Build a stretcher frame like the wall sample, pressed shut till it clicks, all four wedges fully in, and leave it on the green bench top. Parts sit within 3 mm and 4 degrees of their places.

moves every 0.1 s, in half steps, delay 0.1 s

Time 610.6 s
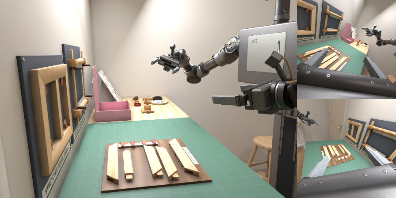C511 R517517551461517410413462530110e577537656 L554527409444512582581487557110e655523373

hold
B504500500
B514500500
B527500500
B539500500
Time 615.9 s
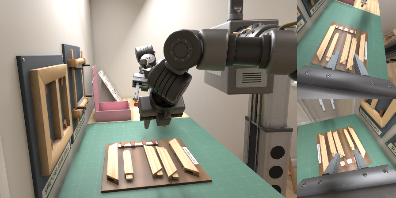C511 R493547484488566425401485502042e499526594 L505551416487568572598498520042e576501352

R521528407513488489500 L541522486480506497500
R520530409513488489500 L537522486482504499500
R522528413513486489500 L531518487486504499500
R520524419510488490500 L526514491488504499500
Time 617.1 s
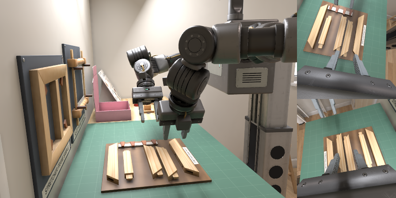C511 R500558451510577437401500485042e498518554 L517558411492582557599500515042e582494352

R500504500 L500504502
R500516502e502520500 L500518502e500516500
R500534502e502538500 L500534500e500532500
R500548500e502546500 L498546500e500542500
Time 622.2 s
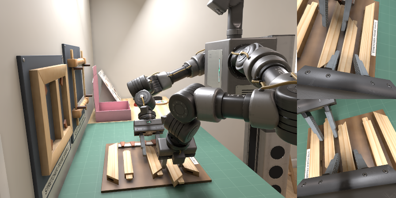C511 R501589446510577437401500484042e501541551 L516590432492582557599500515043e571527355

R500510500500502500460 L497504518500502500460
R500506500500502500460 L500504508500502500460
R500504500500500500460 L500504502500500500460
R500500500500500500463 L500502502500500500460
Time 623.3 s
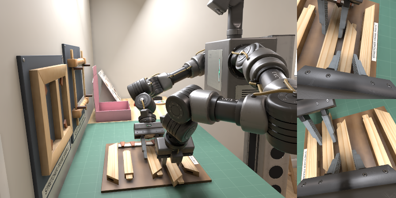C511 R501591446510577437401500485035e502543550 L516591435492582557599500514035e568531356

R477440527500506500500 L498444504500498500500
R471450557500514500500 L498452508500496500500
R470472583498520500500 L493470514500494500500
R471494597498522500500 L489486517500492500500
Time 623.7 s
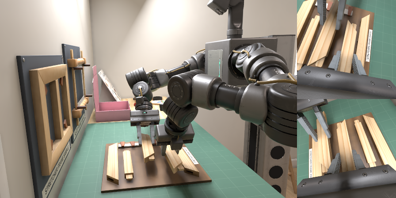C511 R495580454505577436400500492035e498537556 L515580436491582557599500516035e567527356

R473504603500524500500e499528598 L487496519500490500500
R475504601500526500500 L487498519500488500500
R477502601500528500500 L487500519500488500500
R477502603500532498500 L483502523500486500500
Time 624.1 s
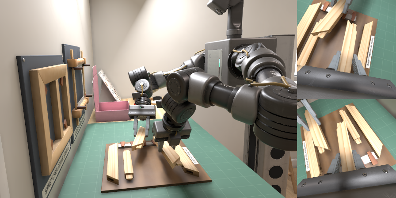C511 R490580476492576436401500511035e498542577 L512580440487582556597500524035e564529357

R479504605500534498500 L474502537500480500500
R481506603502534500500e514494589 L466502550500472500500
R479504601502538500500e512476589 L459502560500466500500e428526535
R481502597500538500500e514476579 L457500562500464502500e420508540
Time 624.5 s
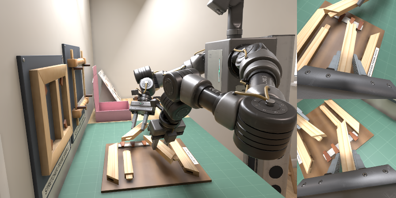C511 R485581498476576440407500537035e501543597 L506580449477582553592499540035e555535361

R483502597500536500500 L459502560500462502500e414498546
R485502597500536500500e521478571 L463502560500462500500e407492556
R483502597500538500500e521464569 L465502560500462500500e399482565
R483504597500538498500e523468563 L469502559500462500500e396468575
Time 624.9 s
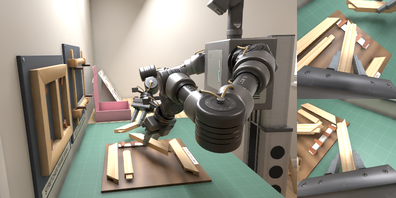C511 R481581519460576449421500561035e504539614 L498581462463582544577500564035e537536371

R485504597500538498500 L475502557500462500500e394454587
R485502599502538500500e527470557 L477502557500462498500e389440605
R485502599502536500500e525460555 L481500555500462498500e396428621
R485502601500538500500e527466553 L485500555500462500500e405406640
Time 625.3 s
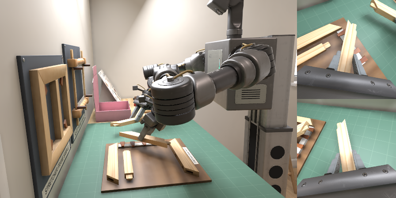C511 R478582541448577462441500581035e510532627 L492582474453582533556499583035e514527390

R487504599500538500500e528468547 L489502554500462500500e418388658
R487504597500536500500e530464544 L490502550498462498500e436386671
R488512592500534500500e532480540 L492502548498462500500e459398676
R490522580500530500500e530500534 L494502550500462500500e482412673
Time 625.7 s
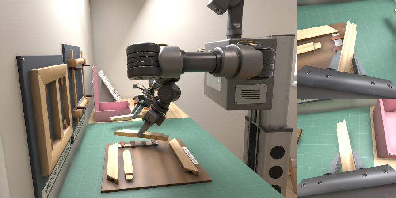C511 R475583562440576477466501594035e516525638 L489582486446582518532500595035e497505422

R493532552502520500500 L494502550500462500500e504426660
R497534522 L493502552500462498500e519436645
R500522504500502500500 L494502550500462498500e530444632
L494504550500462500500e534456618
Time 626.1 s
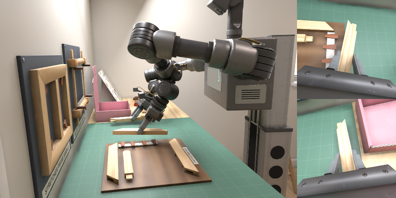C511 R474590571438577485477500597035e522527643 L487583497442582502504500600035e497488457

L496510548500464500500e535480606
L496520544502470500500e524504577
R500500498 L497530528502480500500
L499536512
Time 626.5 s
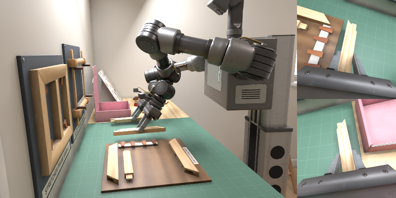C511 R474590572438577485477501597035e523528644 L486586506443582488479500598035e503484479

L500524502500498500500
hold
L502500500
hold
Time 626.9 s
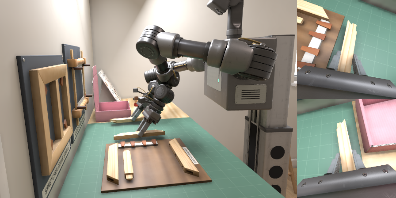C511 R474590571438577485477501597035e523528644 L486590507444582487477500597035e503488483

R500502500 L502502500
R500510500 L502510500
R500516500 L502518500
R500516500 L500516500
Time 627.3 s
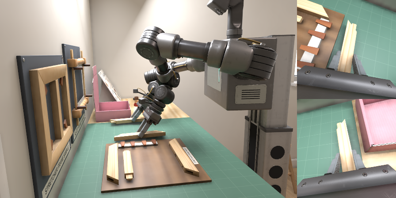C511 R474592571438577485477500597035e523529644 L486592507444582487477500597035e503489483

R500512500 L500510500
L500506500
R502504500500500500510 L500502500500500500510
hold
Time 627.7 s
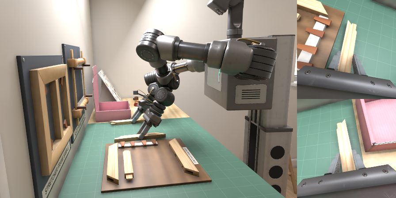C511 R473593571437577485477500597035e524531644 L486593507444582487477500597035e503492483

R500502500
hold
R500498498
hold
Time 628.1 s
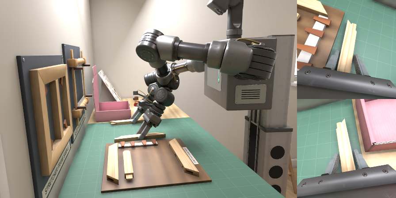C511 R473594571438577485477501597045e524531644 L486594507444582487477500597045e503492483

hold
hold
R504474500 L504474500
R506448496500498500491 L506448496
R507434474500492500500e463442480 L505434476502492498500e505434472
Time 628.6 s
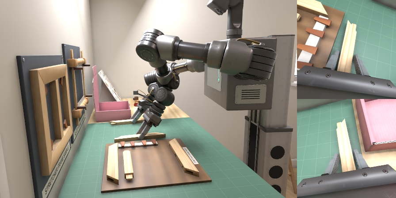C511 R474592571437577485477501597045e523530644 L486592507444582487477500597045e503490483

R507438448502484500500e454434466 L500438450504480496500e510422460
R504460418502474500500e450456454 L492456424508472494500e505432444
R501482398500466500500 L488478409510466492500
R499494390500464498500 L487490405510464492500
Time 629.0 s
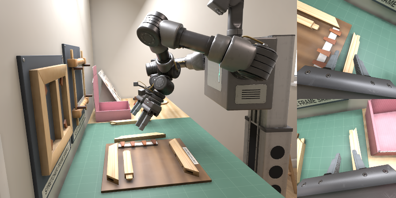C511 R475580561439576478466500594036e515518637 L486579498447583483465497594045e505476475

R499494390500464500500 L485490405508464492500
R501494390500462500500 L487490403508464492500
R503494392500462500500 L489490405508464492500
R505494392500464500500e469508440 L489490405508464494500e505486398
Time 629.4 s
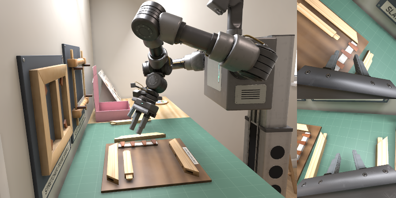C511 R475579538448577463442500581036e506521625 L483577477458588477442493581045e501472454

R503494392498464500500e469506436 L489490405510464494500e511486398
R503492394498464500500 L488488407510466492500e513498391
R503492394500464500500 L488488407508464492500e515508389
R503494394500464502500 L488490407508464494500e523504401
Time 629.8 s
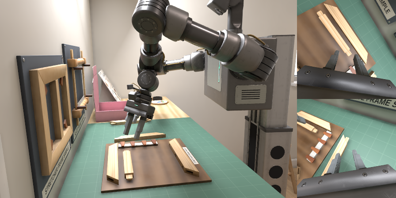C511 R476577514460577450422501562036e499523611 L481575457469591474422491562045e503470431

R503494392498462502500 L487490405508464494500e531500405
R505494394498462500500 L487488405510464492500e536498412
R505492398500464500500 L488488409510464492500e536502420
R505492396500464500500 L488488407508464494500
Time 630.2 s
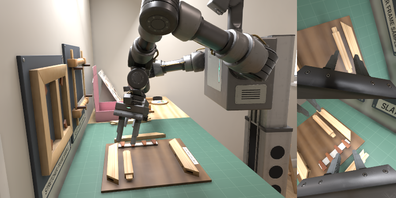C511 R476576491475577441408500539036e495523594 L478573437481595474408492538045e509471410

R505494394500464500500 L488490409508466494500
R505496396500464500500 L488488409508464492500
R505494398498464500500 L488488409508464492500
R505492404498466502500 L488488415508466494500
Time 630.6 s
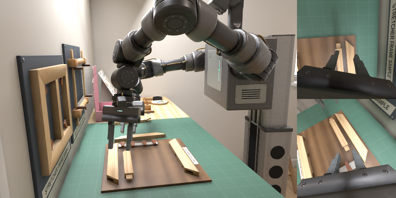C511 R478575468492577437401500512036e493521573 L475570417493597477401495512045e517473395

R504492412500470502500 L490490423508470496500e524506469
R503496432500476500500 L491492441506476496500
R502496454500484500500 L494494460504484498500
R499498480 L497496482500492498500
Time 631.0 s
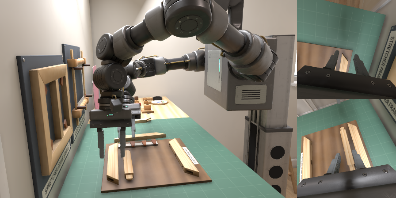C511 R479574450507577436401500489036e495517552 L473568400501598482401499489045e522475388

R498498496
R500498502498500500500 L500498502
hold
R500504500
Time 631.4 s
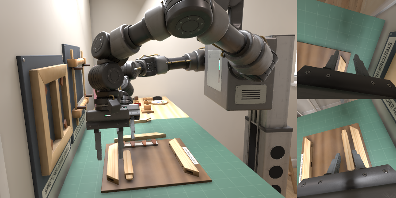C511 R479574447509576436401500486036e496515548 L473568398503598483401500486045e522475388

R500522490
R501540484
R503552482
R503556484
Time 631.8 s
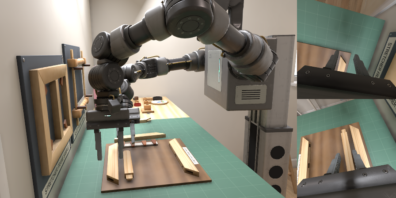C511 R479578445509576436401500486036e497518546 L473568398503598483401500486045e522475388

R503548488
R502538494
R500526496
R500518498500500500464
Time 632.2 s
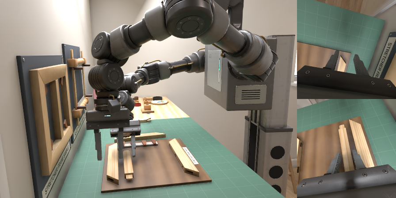C511 R479588442509576436401500486036e499524542 L473568398503598483401500486045e522475388

R500510500
hold
hold
R500502500
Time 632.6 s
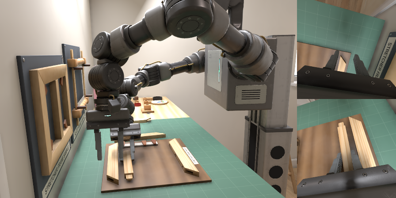C511 R479591442509576436401500486027e500525541 L473568398503598483401500486045e522475388

hold
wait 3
R500476500
R500452506500502500500
R501442526500512500500
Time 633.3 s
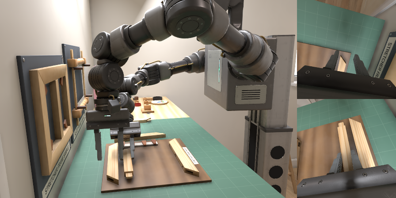C511 R479588442509576436401500486027e500525542 L473568398503598483401500486045e522475388

R503448552500522500500
R503468572500530500500
R502490580500534500500
R502502582500536500500
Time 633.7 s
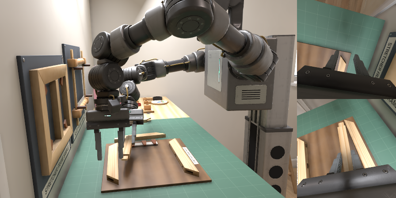C511 R479579454497576436400500504027e495522556 L473568398503598483401500486045e522475388

R504504582500538500500
R504504582500536500500
R504504582500536500500
R504506584500536498500
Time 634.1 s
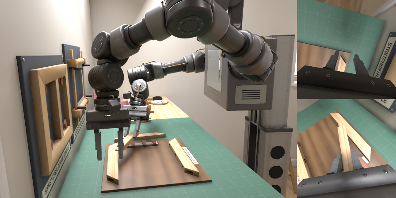C511 R480580472479576439405499531027e493526574 L473568398503598483401500486045e522475388

R504504584500536500500
R502504584500536500500
R502504586500538500500
R504504584500538500500
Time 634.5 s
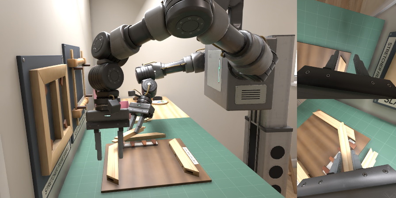C511 R480581490463576446417500556027e494527587 L473568398503598483401500486045e522475388

R504504586502538500500
R504504586502536498500e499466524
R504504584502536498500e493442514
R504504586502538500500e490422498
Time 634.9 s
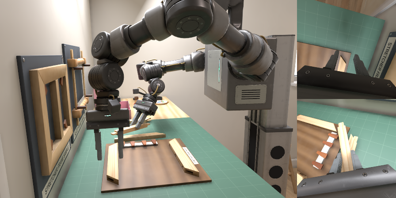C511 R481581509450576458436501577027e495524595 L473568398503598483401500486045e522475388

R506504588502538500500e491410486
R506504586502538498500e493406472
R504506586502538498500e496408460
R504514584502536500500e498424452
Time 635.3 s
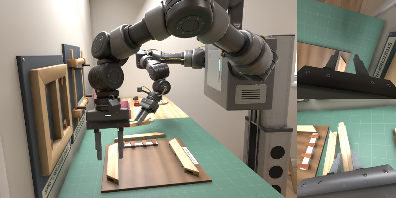C511 R483582527441576473459501591027e493507594 L473568398503598483401500486045e522475388

R502522574502530500500e500440450
R502534548502520500500e498472454
R499536522502510500500e495506470
R500524506e497514486
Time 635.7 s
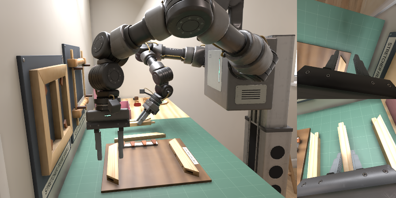C511 R484588540437576484476501597027e493495585 L473568398503598483401500486045e522475388

hold
R500500500
hold
R500502500
